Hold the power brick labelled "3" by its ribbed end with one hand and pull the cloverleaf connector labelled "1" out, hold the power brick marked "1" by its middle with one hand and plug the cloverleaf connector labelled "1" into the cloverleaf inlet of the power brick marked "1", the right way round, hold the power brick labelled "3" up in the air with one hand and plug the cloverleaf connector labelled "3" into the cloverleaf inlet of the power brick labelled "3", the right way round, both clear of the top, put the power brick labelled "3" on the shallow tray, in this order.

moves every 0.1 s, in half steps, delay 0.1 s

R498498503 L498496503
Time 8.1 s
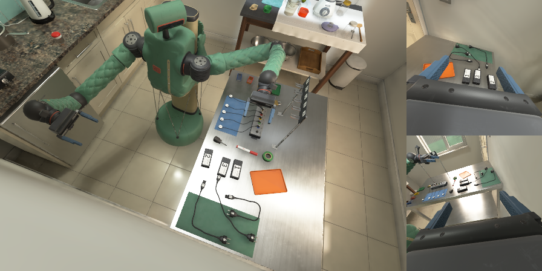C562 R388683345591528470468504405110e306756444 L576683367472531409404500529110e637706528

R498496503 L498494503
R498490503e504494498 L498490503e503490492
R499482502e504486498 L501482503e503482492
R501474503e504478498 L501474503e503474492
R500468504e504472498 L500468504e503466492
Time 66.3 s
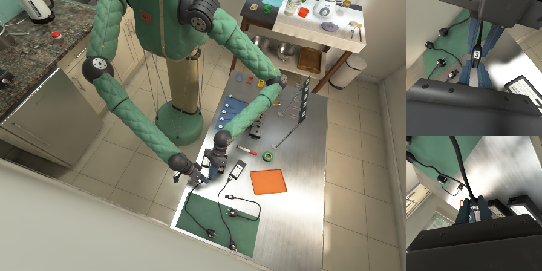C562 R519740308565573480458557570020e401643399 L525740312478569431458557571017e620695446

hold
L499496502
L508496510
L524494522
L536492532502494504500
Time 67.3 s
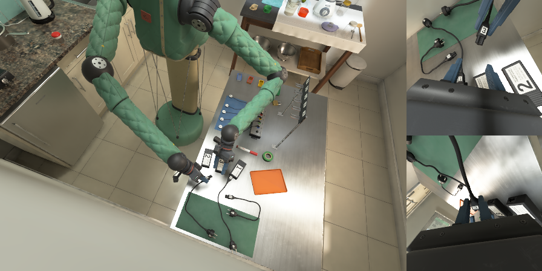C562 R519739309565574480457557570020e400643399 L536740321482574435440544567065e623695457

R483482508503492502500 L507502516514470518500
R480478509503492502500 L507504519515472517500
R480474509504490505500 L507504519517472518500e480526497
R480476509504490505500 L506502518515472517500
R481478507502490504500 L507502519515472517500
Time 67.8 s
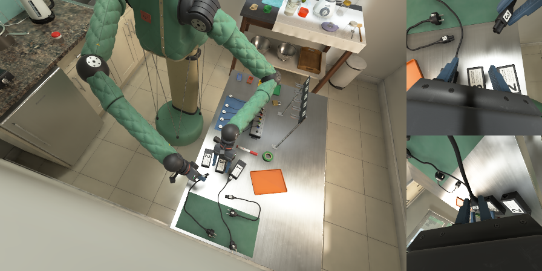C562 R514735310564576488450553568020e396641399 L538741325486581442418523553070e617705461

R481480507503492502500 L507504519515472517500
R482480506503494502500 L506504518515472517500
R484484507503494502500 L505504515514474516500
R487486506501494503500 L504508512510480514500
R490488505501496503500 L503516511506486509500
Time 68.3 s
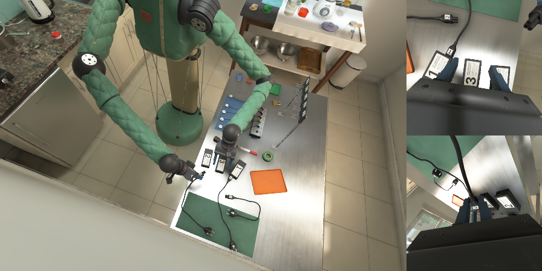C562 R510731311563578495444550566020e394639399 L540743329486586450406504533070e612712464

R492488505502496501500 L502516508504492505500
R494492506 L500510504
R497494505
L498498503
R498494503
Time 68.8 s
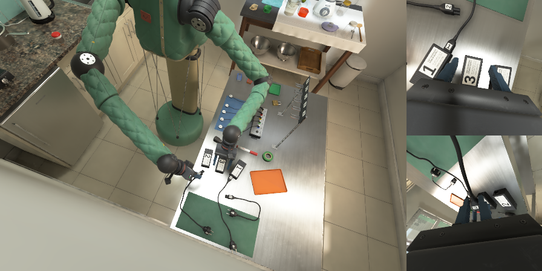C562 R509730311562578497442549565020e393638399 L540747330486587452404500528070e610715466

hold
hold
hold
L501508503
L501520503
L498532503
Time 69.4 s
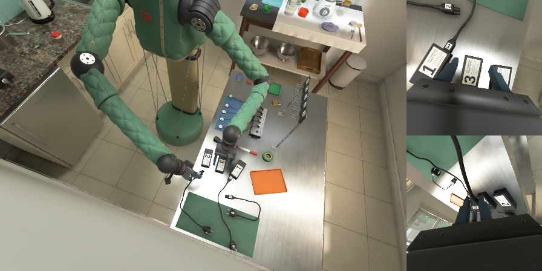C562 R509730311562578497442549565020e392638399 L540748330486587452404500528070e610716466

L498536503
L501530503
L501524503
L499514502
L498506503
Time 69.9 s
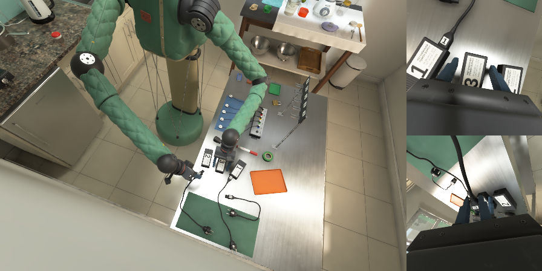C562 R509730311562578497442549565020e392638399 L540756330486587452404500528070e608718468

hold
hold
L499496502500500500460
L499496502500500500460
L501496503500500500460
L501496503500500500460
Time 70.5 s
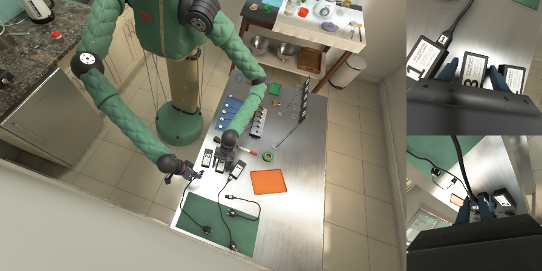C562 R509730311562578497442549565020e392638399 L540758330486587452404500528066e607719468

L498496503500500500460
L498496503500500500490
L499496502500500500490
L499496502500500500490
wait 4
L500476504
L498454503498502499500
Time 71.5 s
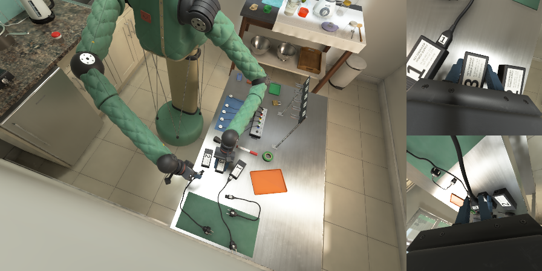C562 R509730311563578497442549565020e392638399 L540758330486587452404500528050e607718468

L493434500495508492500
L488424497491516487500
L484434495489522484500
L480454494487524483500
L480464494486526482500
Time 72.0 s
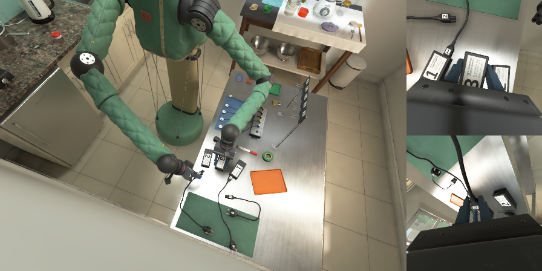C562 R509730311563578497442549565020e392638399 L538743329487585449408509538050e613711463

L479466496484526480500
L480466494484526480500
L478466493486526482500
L477466495486528482500
L479468496486526482500
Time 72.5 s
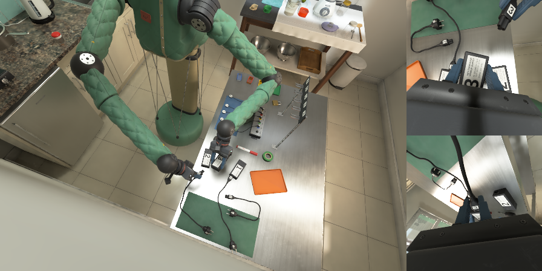C562 R509730311562578497442549565020e392638399 L533735327488579440423531556050e618703458

L478470493487524483500
L476474492488520485500
L474478486490514489500
L473484483495508492500
L480490490499504497500
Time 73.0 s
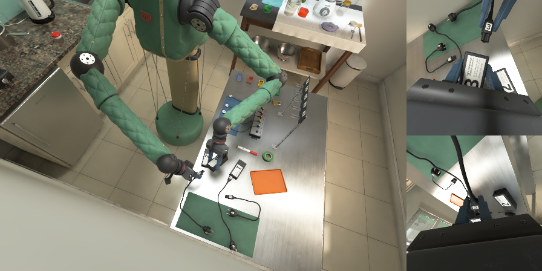C562 R509730311562578497442549565020e392638399 L526729324487573434441548565050e621695451

L489494498
hold
R500494504
L501494503
hold
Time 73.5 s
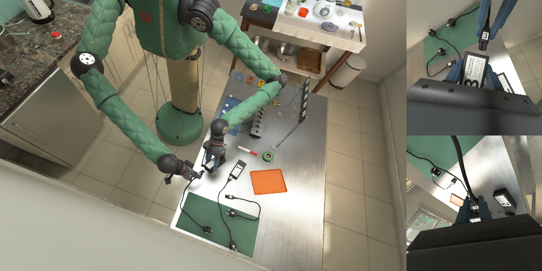C562 R509730311562578497442549565020e392637399 L524728322486574434442548566050e620695448

hold
hold
R502492508499500502500
R505490515498502503500
R508490514 L498494503498500499500
